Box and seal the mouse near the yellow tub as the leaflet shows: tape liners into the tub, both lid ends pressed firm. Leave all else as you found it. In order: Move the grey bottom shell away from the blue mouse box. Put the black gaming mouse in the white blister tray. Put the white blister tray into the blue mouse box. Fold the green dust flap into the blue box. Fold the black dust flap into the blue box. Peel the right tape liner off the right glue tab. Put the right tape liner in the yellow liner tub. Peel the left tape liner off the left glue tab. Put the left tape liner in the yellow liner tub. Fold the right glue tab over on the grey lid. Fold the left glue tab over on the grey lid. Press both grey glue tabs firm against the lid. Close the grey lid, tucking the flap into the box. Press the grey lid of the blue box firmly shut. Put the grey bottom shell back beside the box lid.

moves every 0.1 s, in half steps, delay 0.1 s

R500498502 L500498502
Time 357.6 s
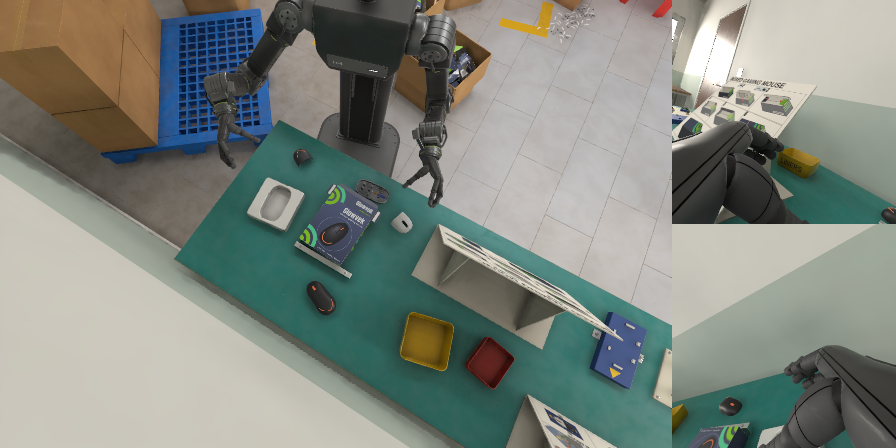C572 R436699374571536440436498423080t513490603i518589604m503590605r489590602l476588586e426736473 L560716345438536430440535571081t513510603i518411604m503411605r489410602l476412586e598749451

R500496502 L502496502
R500486502e500486500 L502486502e500488500
R502472502e500472500 L502472502e500472500
R502456502e500456500 L500456502e500456500
R502442502e497448496 L500442502e501450496
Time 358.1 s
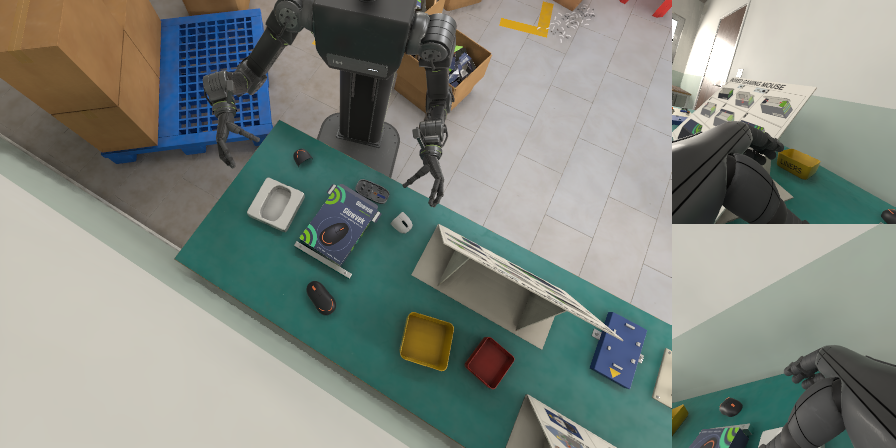C572 R436697374571536440436498423080t513490603i518589604m503590605r489590602l476588586e426735473 L560714345438536430440535572081t513510603i518411604m503411605r489410602l476412586e598747451

R500436502e497444494 L500436502e500446492
R500434502e497442494 L500436502e500446492
R500440502e497444496 L502440502e499446496
R502442502e498446498 L502444502e500446498
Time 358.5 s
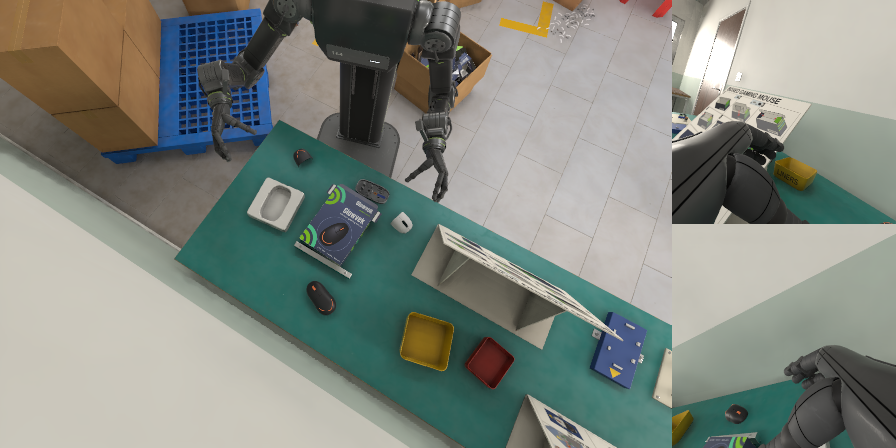C572 R436686374571536440436498423080t513490603i518589604m503590605r489590602l476588586e425723472 L560703345438536430440535571081t513510603i518411604m503411605r489410602l476412586e598736450

R502448502e500448500 L502448502e500448500
R502446502e500448500 L500448502e500448500
R502448502e500448500 L500448502e500448500
R500446502e500448500 L500446502e500448500
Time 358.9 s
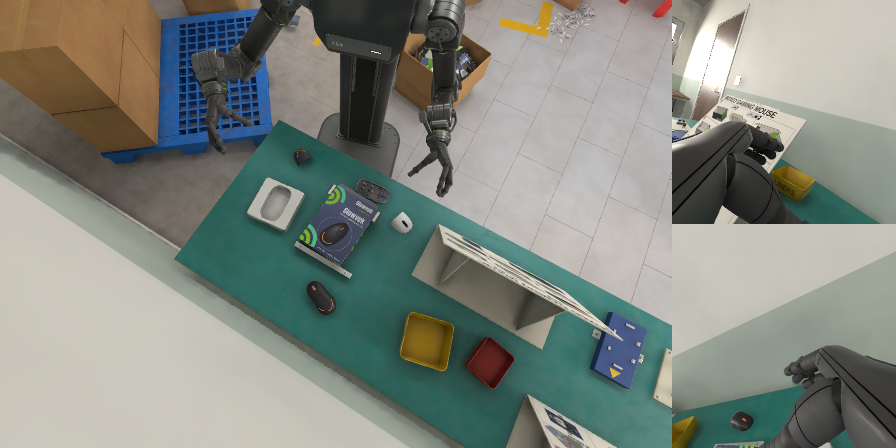C572 R436678374571536440436498423080t513490603i518589604m503590605r489590602l476588586e425716472 L560695345438536430440535571081t513510603i518411604m503411605r489410602l476412586e598730450

R500448502e502448500 L500448502e498448500
R500448502e502448500 L502448502e498448500
R502446502e500448500 L502448502e500448500
R502448502e500448500 L502448502e500448500
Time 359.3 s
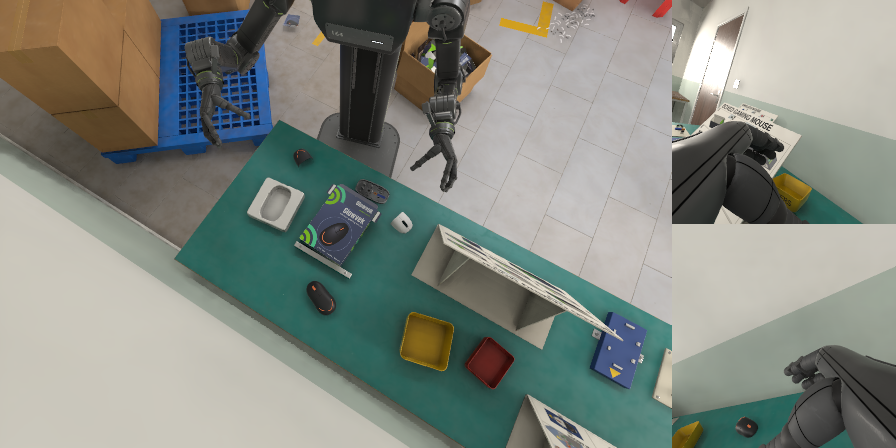C572 R436668374571536440436498423080t513490603i518589604m503590605r489590602l476588586e425706472 L560685345438536430440535571081t513510603i518411604m503411605r489410602l476412586e598719450

R502450502e502450502 L500452502e500448502
R500458502e507454507 L500460502e498448509
R500470502e507466507 L500472502e498460509
hold
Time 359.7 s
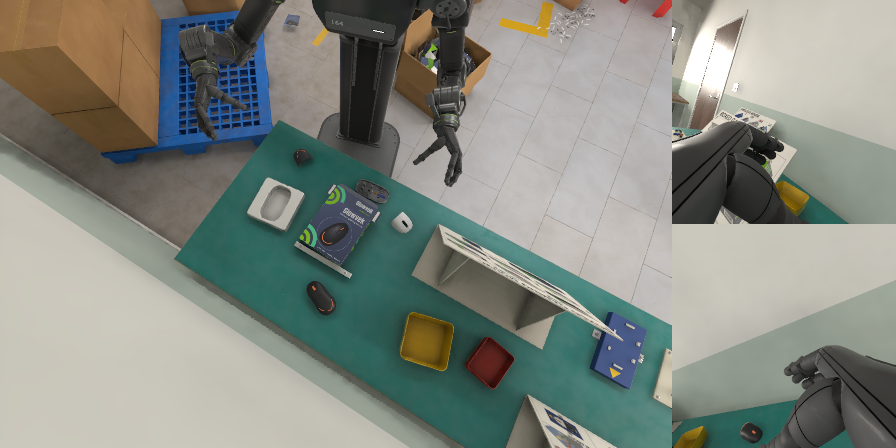C572 R436661374571536440436498423080t513490603i518589604m503590605r489590602l476588586e425699473 L560678345438536430440535572081t513510603i518411604m503411605r489410602l476412586e598712451

hold
hold
hold
hold
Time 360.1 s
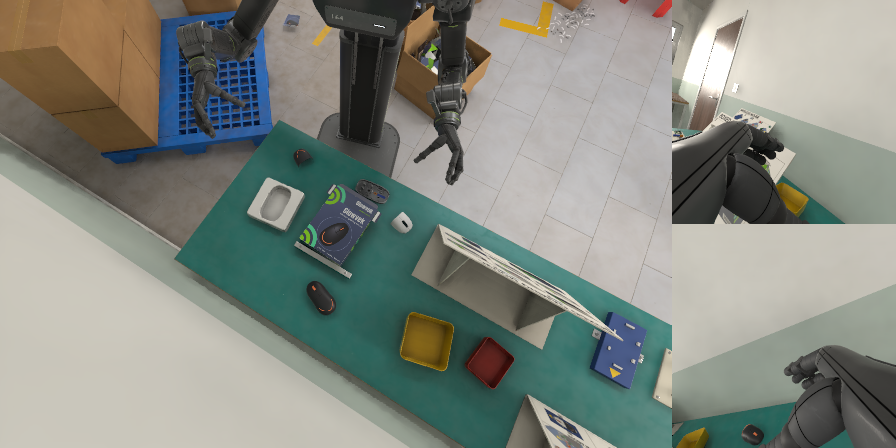C572 R436659374571536440436498423080t513490603i518589604m503590605r489590602l476588586e426697473 L559676345438536430440535572081t513510603i518411604m503411605r489410602l476412586e598709451

hold
hold
Li499500500m500510501r500506501l500501500
Li497500500m500536490r500528499l501515506
Li496500500m501549469r501551479l504541500
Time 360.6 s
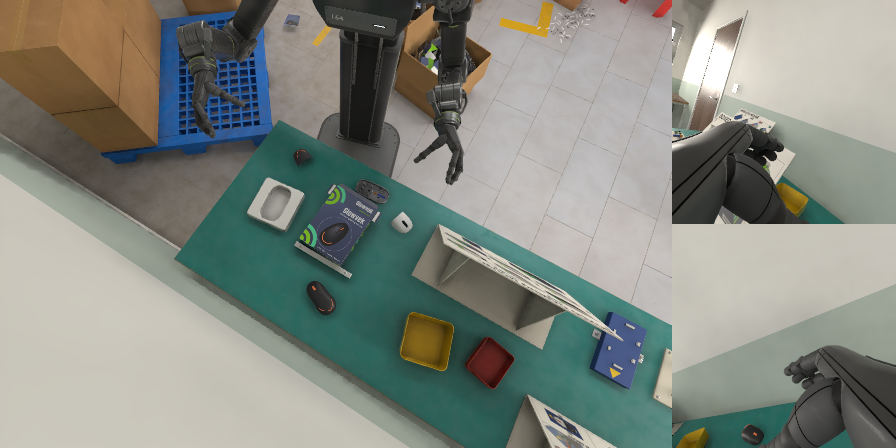C572 R436659374571536440436498423080t513490603i518589604m503590605r489590602l476588586e426697473 L559676345438536430440535572079t513510603i516411604m503427604r489421603l477417588e598709451

Li496500500m502536462r502546457l506552478
Lm501515472r499523460l504535462
Lr500505478l502512468
Lm500502494r501500492l500499485
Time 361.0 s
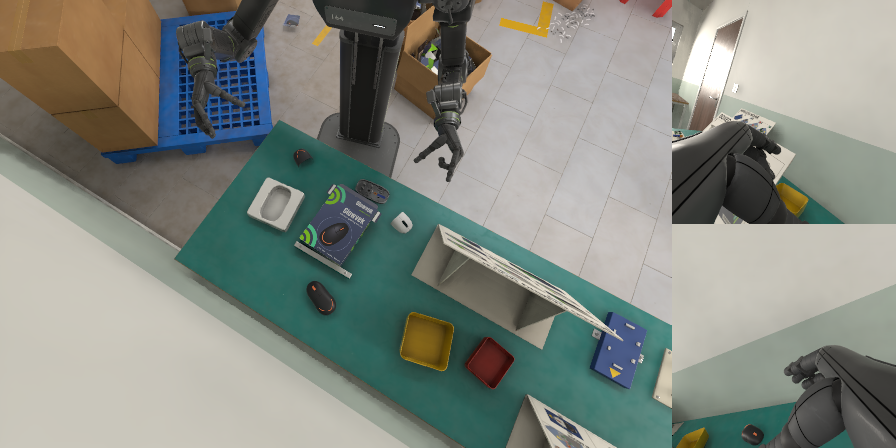C572 R436659374571536440436498423080t513490603i518589604m503590605r489590602l476588586e426697473 L559676345438536430440535571061t513511603i513411604m505463566r491466560l482468556e598709451

Lm500501496l500500495
L497506505501504496500t500495501i500509501r501500497l500500497
L488520510506516487500r500500499
L479536518512526475500t500495501i500506501
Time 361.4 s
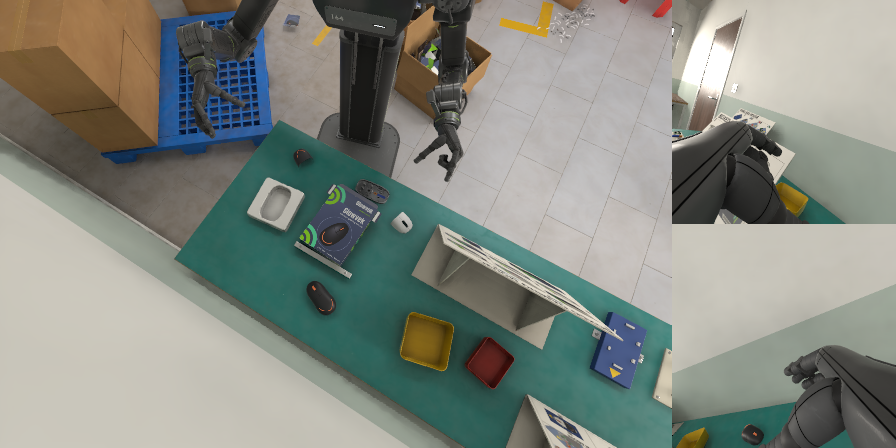C572 R436659374571536440436498423080t513490603i518589604m503590605r489590602l476588586e426697473 L559677346438537431441536572055t513508604i513417605m505464562r492466556l482467551e598709451

L473546521515532471500t500497501i500503501
L472548524516534468500t500490501i500509501m500500499r500500499l501500499
L472548522514534467500t500496500i500500499m501500500r501500500l501500500
L470548524514534467500t500493501i500506501r500500499l500500499
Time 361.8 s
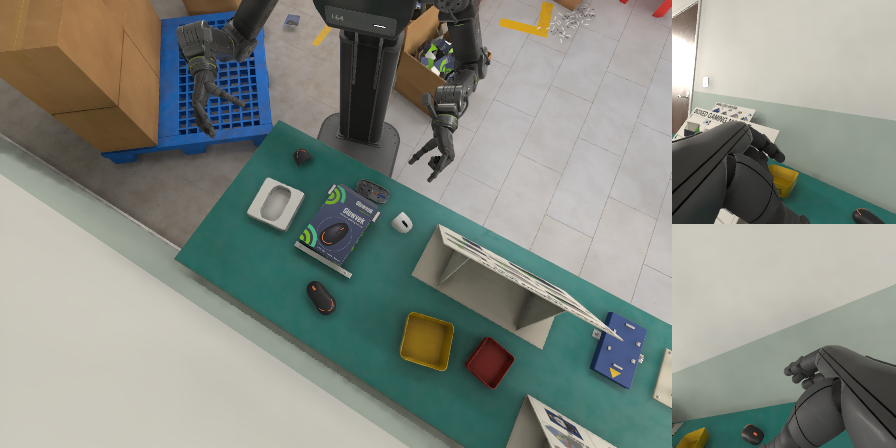C572 R436659374571536440436498423080t513490603i518589604m503590605r489590602l476588586e426697473 L554685349435553446460537584043t513500605i513425606m505464562r491466555l482467550e610704450

L470548522514534467500t500502499i500495499m500500501r500500501l500500501
L470548522516534468500i500496500l500500501
L470548522516534468500l501500500
L470548522516534468500
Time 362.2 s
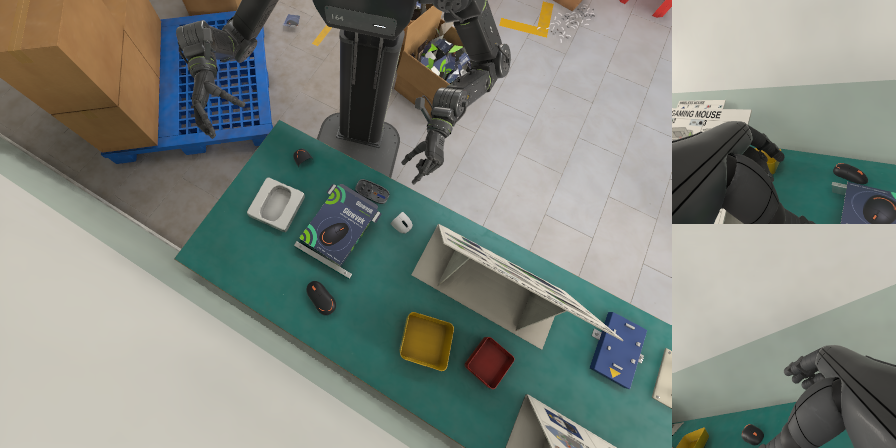C572 R436659374571536440436498423080t513490603i518589604m503590605r489590602l476588586e426697473 L549694353437569463485535592045t513500605i513421606m505464563r492466556l482467551e622696444

L468550524516534466500
L468548522516534466500
L468548522516534466500
L468548522514534469500
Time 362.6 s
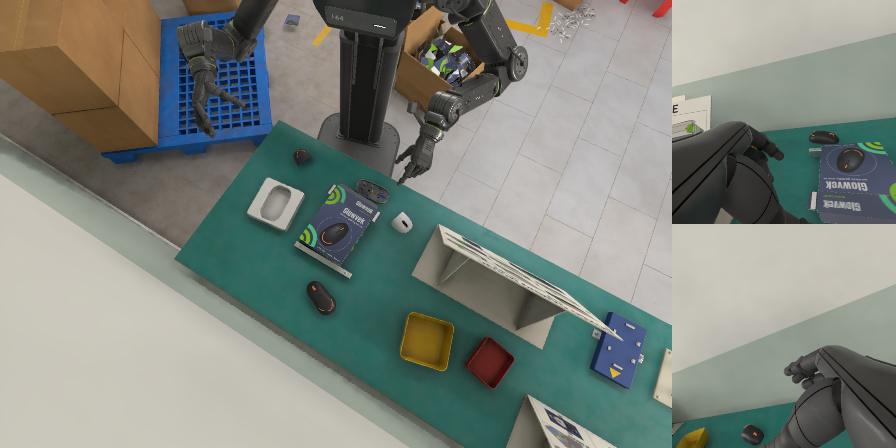C572 R436659374571536440436498423080t513490603i518589604m503590605r489590602l476588586e426697473 L544703357447583482509527596046t513501604i513420606m505464563r492466556l483467550e628690434

L468548522514534469500
L468550522516534468500
L465554521516534468500
L465562517515532471500
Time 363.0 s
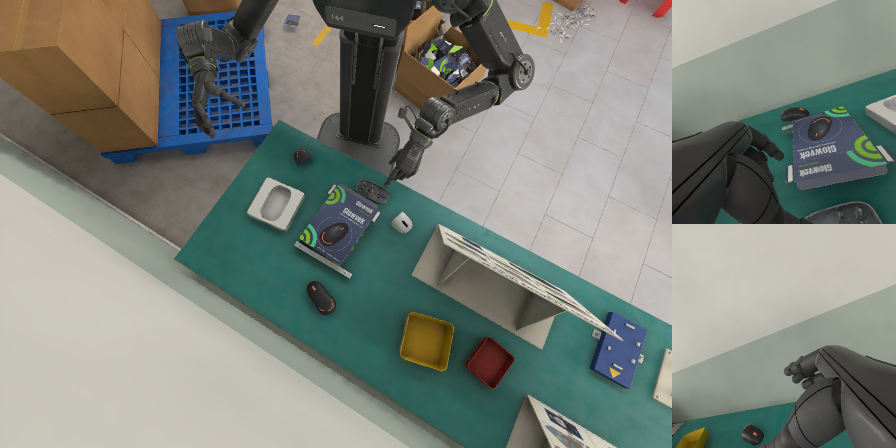C572 R436659374571536440436498423080t513490603i518589604m503590605r489590602l476588586e426697473 L538713362463593501534513593046t513501604i513420606m505464563r492466556l483467550e627686421

L467572510511528473500
L472578501508522480500
L480578493
L486566490
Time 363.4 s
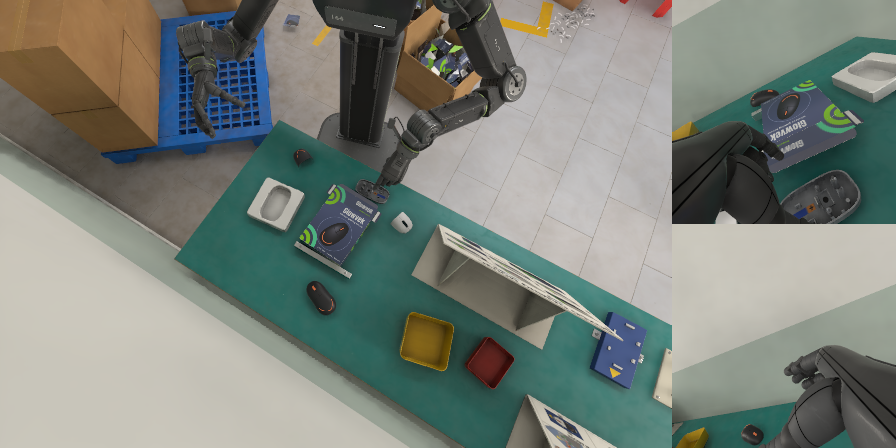C572 R436659374571536440436498423080t513490603i518589604m503590605r489590602l476588586e426697473 L534724363476596510547503588046t513501604i513420606m505464563r492466556l483467550e622689417

L493540493
hold
hold
hold
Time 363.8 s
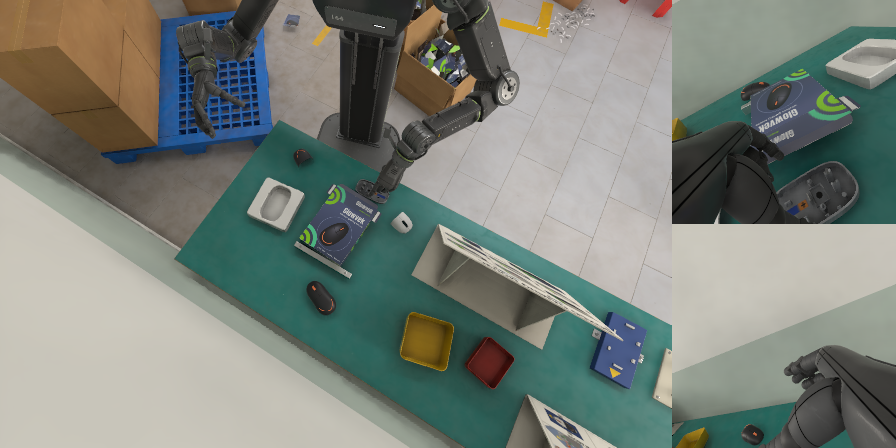C572 R436659374571536440436498423080t513490603i518589604m503590605r489590602l476588586e426697473 L532731361476597511548502588046t513501604i513420606m505464563r492466556l483467550e618691417

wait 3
L502498502
hold
hold
L500516502
L498532502
L498544502
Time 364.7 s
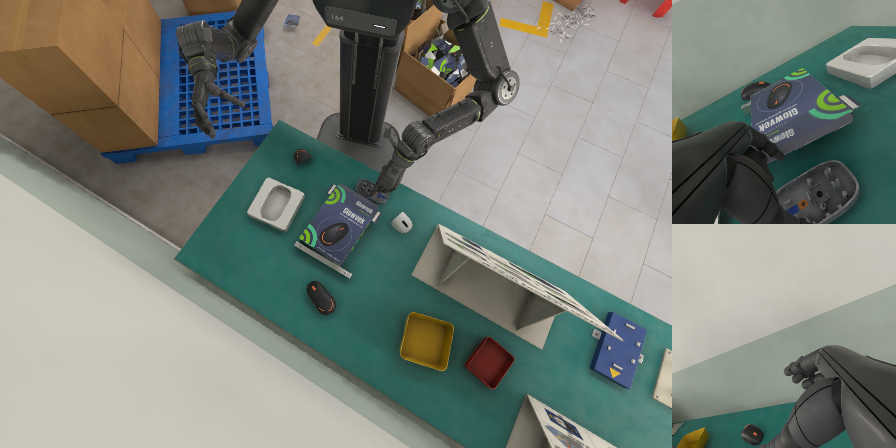C572 R436659374571536440436498423080t513490603i518589604m503590605r489590602l476588586e426697473 L532733361476597511548502588046t513501604i513420606m505464563r492466556l483467550e618692417

L498544500
L498538498
L497534496
L497528496
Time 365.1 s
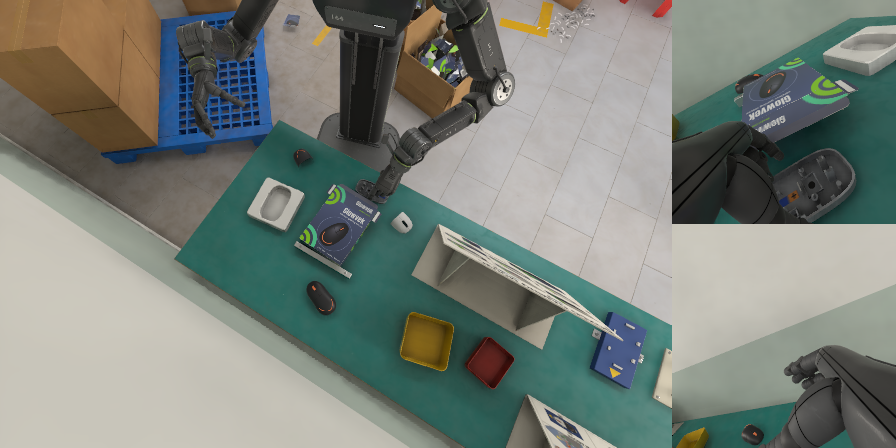C572 R436659374571536440436498423080t513490603i518589604m503590605r489590602l476588586e426697473 L532740361476597511548502588046t513501604i513420606m505464563r492466556l483467550e617694418

L500526498
hold
L500508502
hold
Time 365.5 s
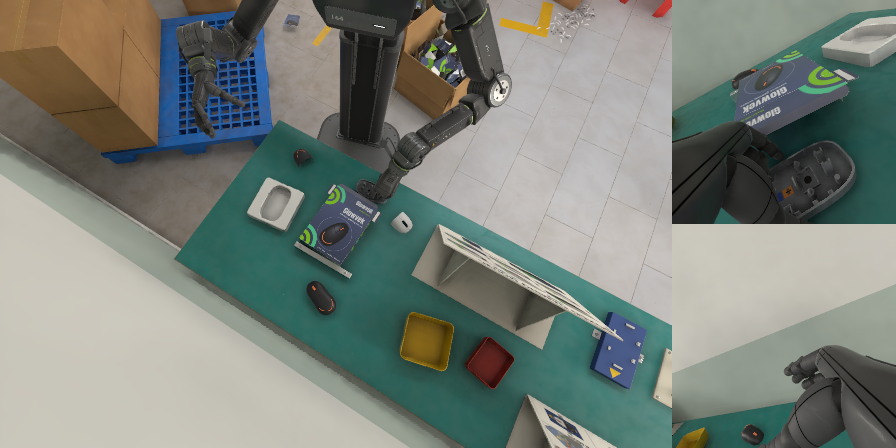C572 R436659374571536440436498423080t513490603i518589604m503590605r489590602l476588586e426697473 L532744360476597511548502588046t513501604i513420606m505464563r492466556l483467550e615695419

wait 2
Lt500494500i500504500
hold
Lt500495500
Lt500495500i500503500
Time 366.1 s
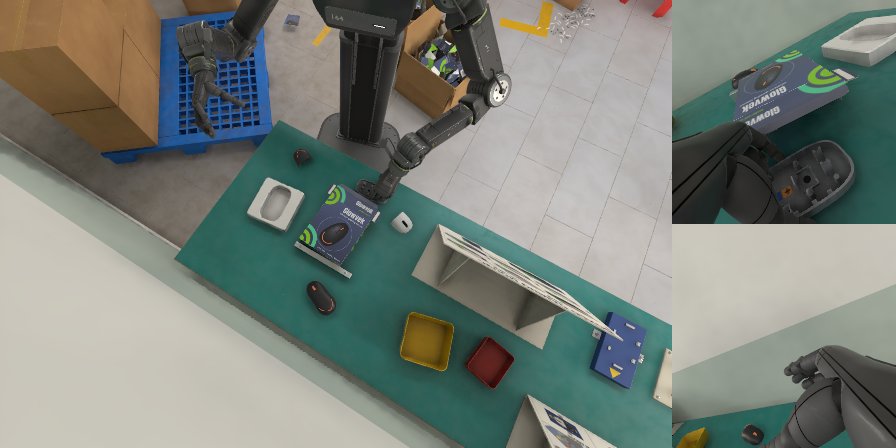C572 R436659374571536440436498423080t513490603i518589604m503590605r489590602l476588586e426697473 L532744361476597511548502588039t513495604i513424606m505464563r492466556l483467550e615695419

Lt500496500i500503500
Lt500496500i500504500
Lt500498500i500502500r500500499
Lt500493500i500507500m500500498r500500498l500500499
Lt501488500i501512500m500500497r500500497l500500498
Lt501487499i501513500l500500498
Lt501486499i501514500m500500497r500500498l500500498
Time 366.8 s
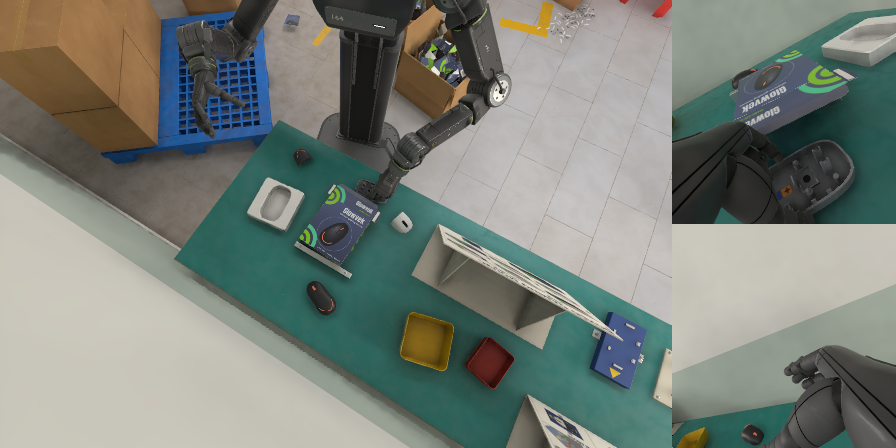C572 R436659374571536440436498423080t513490603i518589604m503590605r489590602l476588586e426697473 L532744361476597511548502588034t513492605i513426606m505464560r492466553l482467548e615695419

Lr500500498l500500498
Li501514499m500500497r500500498
Lr500500498l501499498
Lm500500497r500500498
hold
L503492504m500500498r500500498l500500498
L504480509
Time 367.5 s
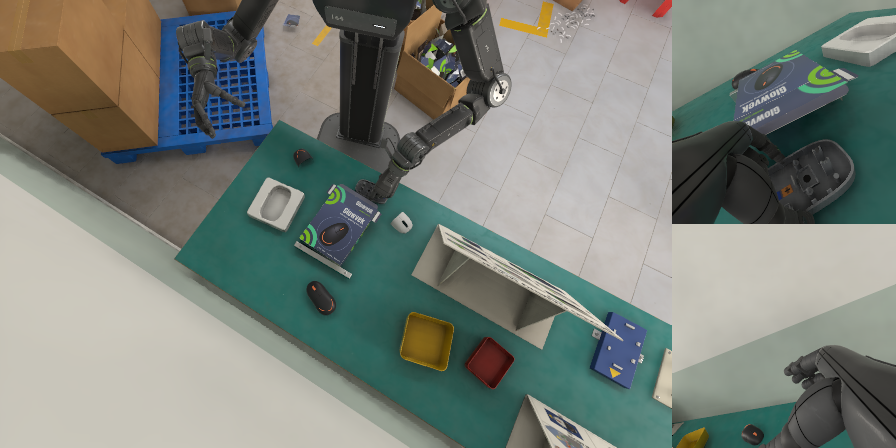C572 R436659374571536440436498423080t513490603i518589604m503590605r489590602l476588586e426697473 L532744360476597511548502588034t513492605i513427605m505464555r492466550l483466545e615695419

L509462515m500499498r500499498
L512446520e528478495
L512428520
L509410517
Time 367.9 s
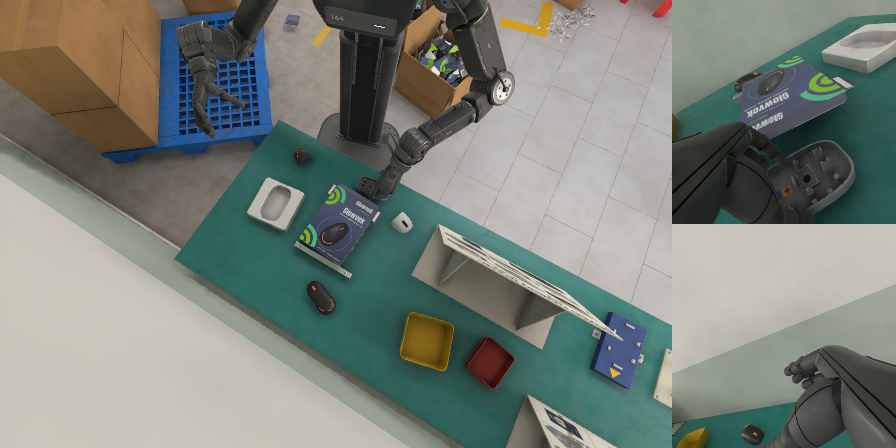C572 R436659374571536440436498423080t513490603i518589604m503590605r489590602l476588586e426697473 L533739362476597510548502588035t513492605i513427605m505463553r492466548l482466543e618693419

L508412488500496500500
L508430446500488500500r499499499l500499500
L510456402502480500500
L509478376502476500500
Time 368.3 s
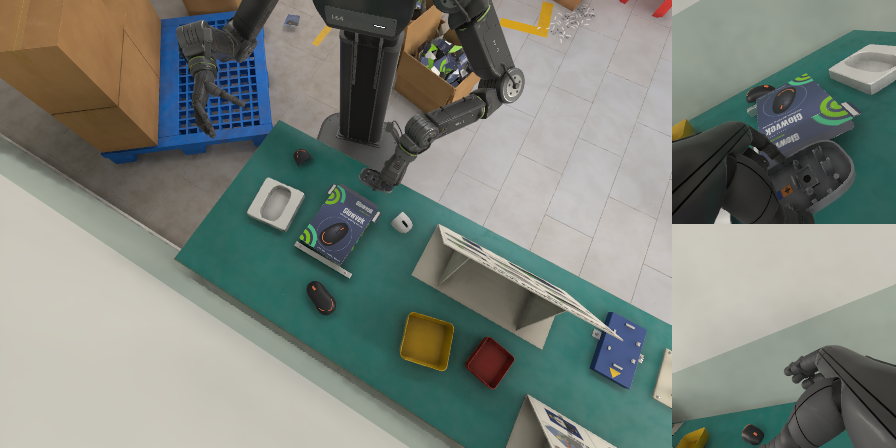C572 R436659374571536440436498423080t513490603i518589604m503590605r489590602l476588586e426697473 L534725361476597509546503589035t513492605i513427605m505463553r492465548l482466543e620689416

L511490366500474500500
L511494364498474500500
L513496363498474500500
L511496364498472500500
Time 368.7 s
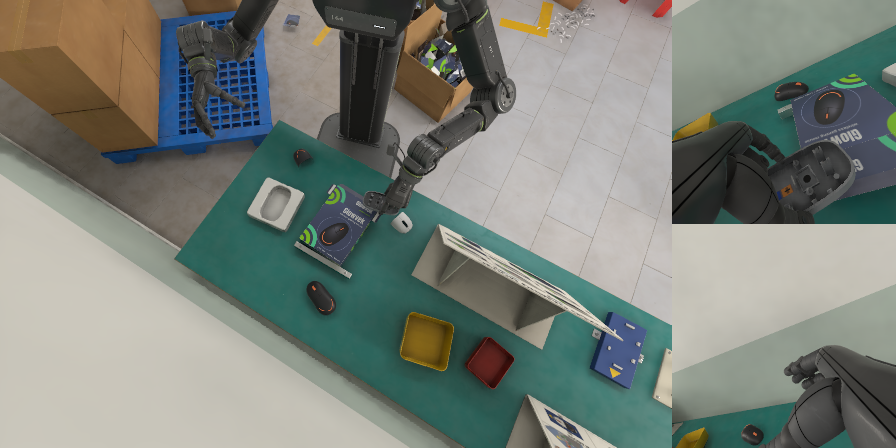C572 R436659374571536440436498423080t513490603i518589604m503590605r489590602l476588586e426697473 L536723339475597507533501594035t513492605i513427605m505463553r491465547l482465543e612690406

L511500364498472500500
L511504366498472500500
L510520382498476500500
L508542411498482498500
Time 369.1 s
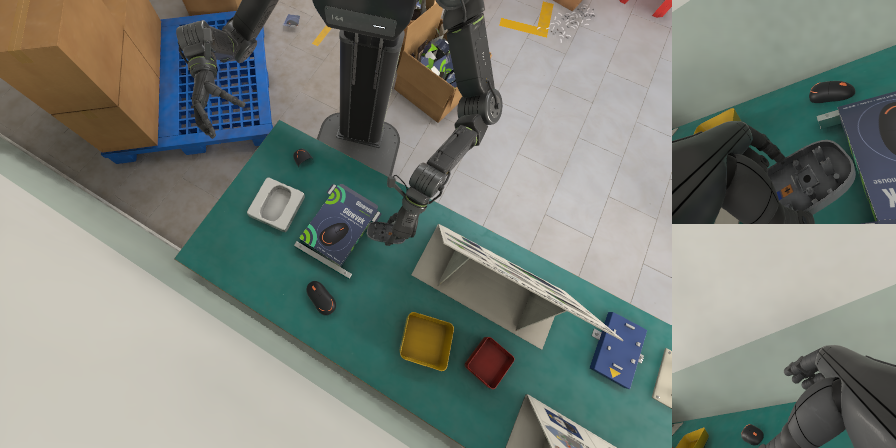C572 R436659374571536440436498423080t513490603i518589604m503590605r489590602l476588586e426697473 L537723316474596504518501598035t513492605i513427605m505463553r491465547l482465543e601688396

L504564446
L503578475496494499500
L502570491
L502546502
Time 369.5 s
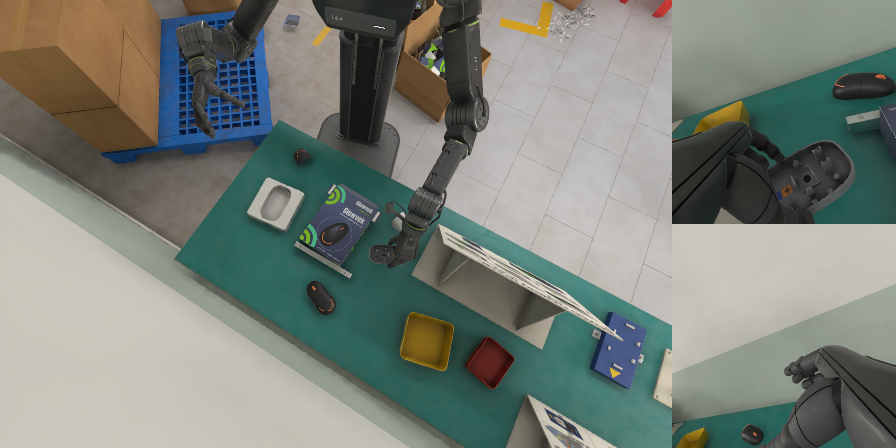C572 R436659374571536440436498423080t513490603i518589604m503590605r489590602l476588586e426697473 L538731304474596502511501599035t513492605i513427605m505463553r491465547l482465543e591687391

hold
hold
L500500502
hold
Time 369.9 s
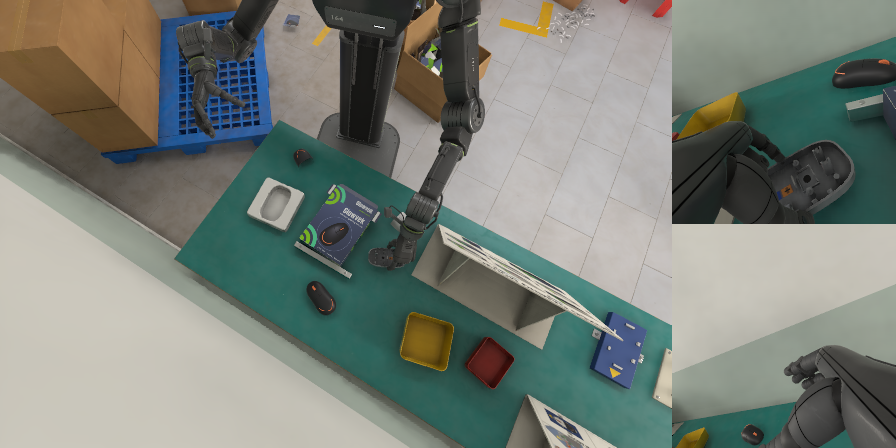C572 R436659374571536440436498423080t513490603i518589604m503590605r489590602l476588586e426697473 L539737304474596500510502600035t513492605i513427605m505463553r491465547l482465543e590689392

L500502502
L500510502
L500522502
L500528502
L500528502
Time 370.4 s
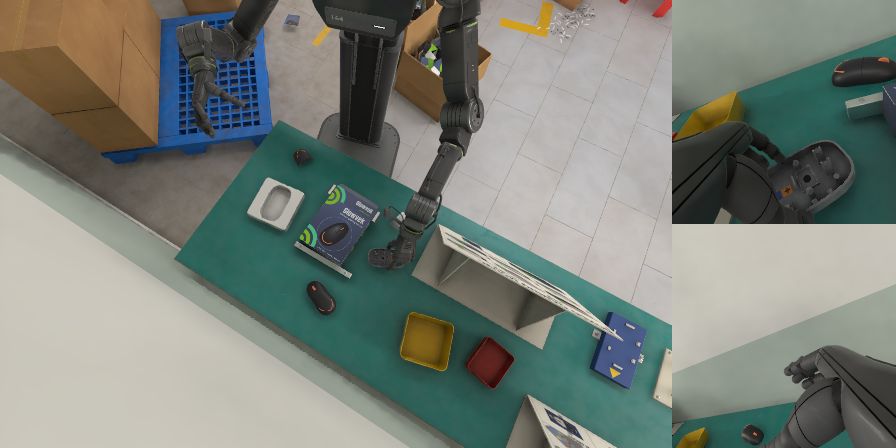C572 R436659374571536440436498423080t513490603i518589604m503590605r489590602l476588586e426697473 L538740304474596501510502599035t513492605i513427605m505463553r491465547l482465543e588689392

L500524502
L500518502
L500510502
L500504502
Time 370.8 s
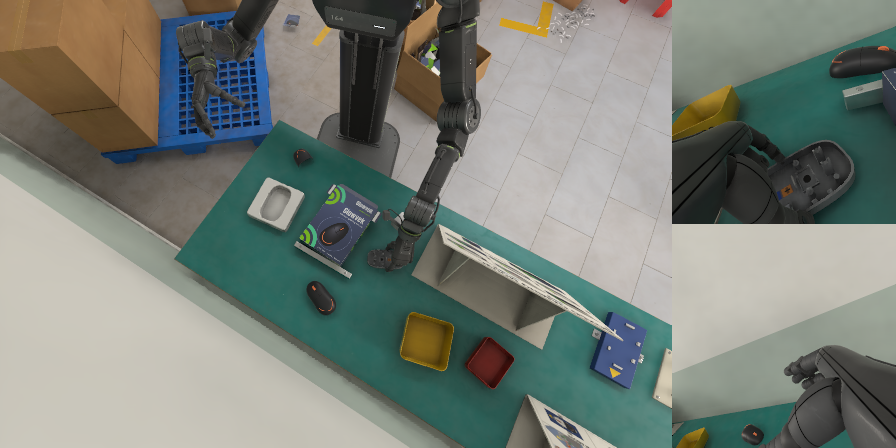C572 R436659374571536440436498423080t513490603i518589604m503590605r489590602l476588586e426697473 L538744304474596500510502599035t513492605i513427605m505463553r491465547l482465543e587690393

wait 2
Lt500489499i500510500r500499500
Lt500496500i500503500
Lt500501500i500499500r500501500
Lt500501500i500499500r500501500
Lt500502500i500499500
Lt500503500i500498500
Lt500507500i500494500m500500501r500500501l500500501
Lt499511500i500494500m500501505l500501503
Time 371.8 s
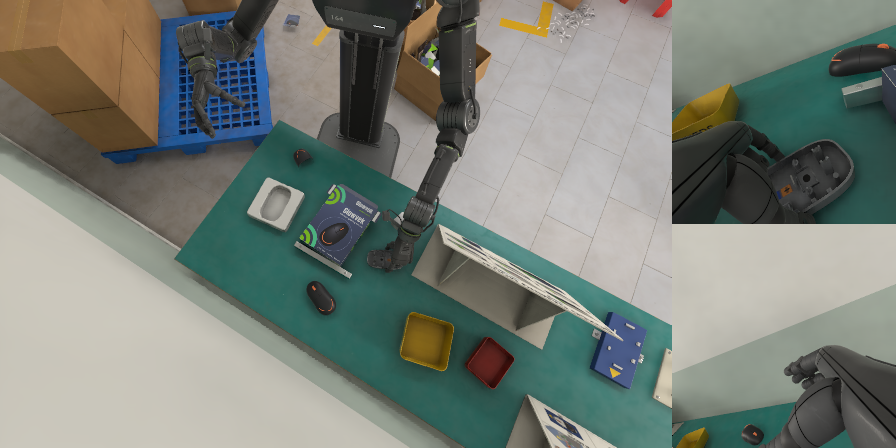C572 R436659374571536440436498423080t513490603i518589604m503590605r489590602l476588586e426697473 L538744304474596501510502599038t513494605i513424605m505463553r491465547l482465543e587690392

Lt499511499m500502506r500501505
L500500502500500500500t499508499m500501506r500501503l501502503
Lm500499505r500500502l501501503
Lt500498500m500499503r500500502
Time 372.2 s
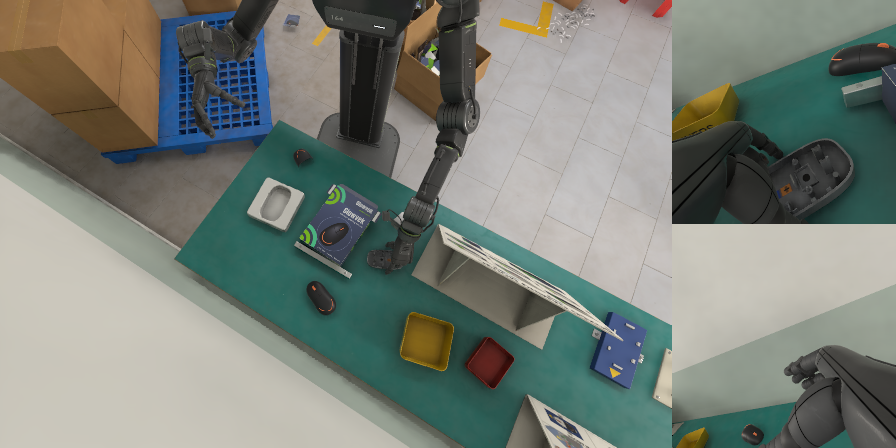C572 R436659374571536440436498423080t513490603i518589604m503590605r489590602l476588586e426697473 L538744304474597501510502600052t512506604i513418605m505464559r492466551l482467547e587690392

hold
Lt500497500m500500501r500500502l500500502
L502496502t500498500r500500502
L502482502
L500466502r500500501
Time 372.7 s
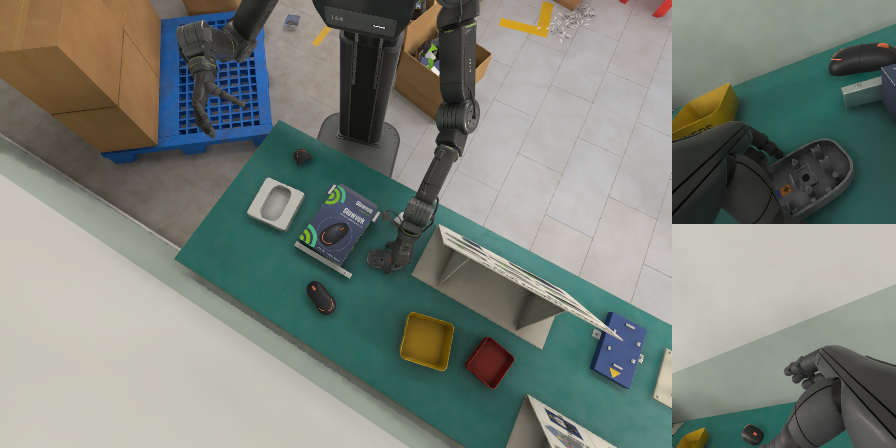C572 R436659374571536440436498423080t513490603i518589604m503590605r489590602l476588586e426697473 L538744304474597501510502600050t513504604i513418605m505464562r492466554l482467550e587690392

L500448502r500500501
L500434502e521484490
L500418502
L500406502
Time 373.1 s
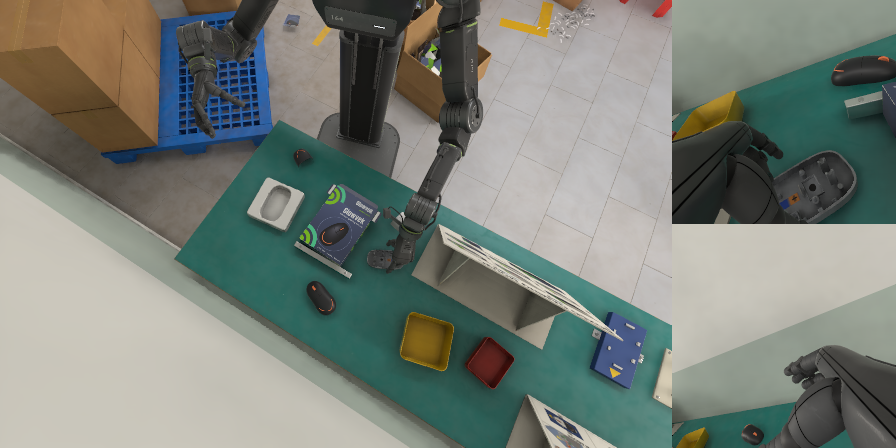C572 R436659374571536440436498423080t513490603i518589604m503590605r489590602l476588586e426697473 L538737304474597501510502600050t513503604i513418605m505464562r492466555l482467550e589689392

L500398502
L500402502
L502428502
hold
